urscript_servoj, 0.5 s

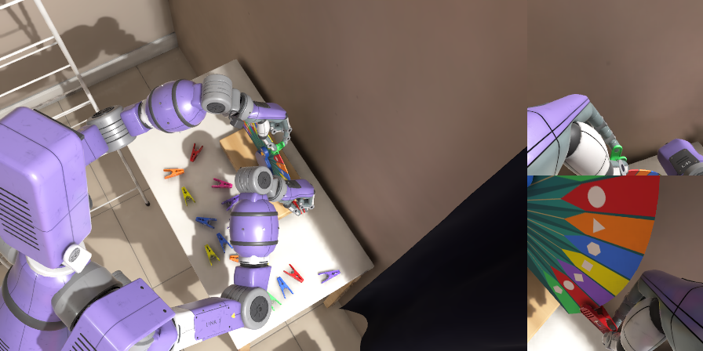R joints 70 23 -43 94 -2 -105 36, 578 -219 136, -13 -44 -89, 96 -28 0, 0, tips 17 38 122, 16 59 124, 7 45 62, -10 43 55. L joints 92 9 -43 78 52 -74 40, 622 -86 286, -14 -47 -87, -96 29 0, 6, tips 16 -33 124, 15 -62 125, 7 -46 63, -10 -43 55. Torso joints 402. Base. Camera 163 -423 1462, 29 24 -93, 68 -73 3
servoj([1.2283, 0.3960, -0.7469, 1.6368, -0.0325, -1.8332, 0.6329]) # right
rq_move(255) # right
set_thumb([0.017, 0.038, 0.122]) # right
set_index([0.016, 0.059, 0.124]) # right
set_middle([0.007, 0.045, 0.062]) # right
set_ring([-0.010, 0.043, 0.055]) # right
servoj([1.5996, 0.1555, -0.7545, 1.3632, 0.9100, -1.2914, 0.7013]) # left
rq_move(240) # left
set_thumb([0.016, -0.033, 0.124]) # left
set_index([0.015, -0.062, 0.125]) # left
set_middle([0.007, -0.046, 0.063]) # left
set_ring([-0.010, -0.043, 0.055]) # left
set_torso([0.402])
set_base([0.000, 0.000, 0.0000])

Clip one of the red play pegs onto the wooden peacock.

servoj([1.2327, 0.3810, -0.7529, 1.6228, -0.0391, -1.8319, 0.6367]) # right
set_thumb([0.019, 0.063, 0.110]) # right
set_index([0.022, 0.032, 0.111]) # right
rq_move(255) # left
set_thumb([0.016, -0.047, 0.120]) # left
set_index([0.017, -0.047, 0.120]) # left
set_ring([-0.010, -0.043, 0.056]) # left
set_base([0.000, 0.000, -0.0001])
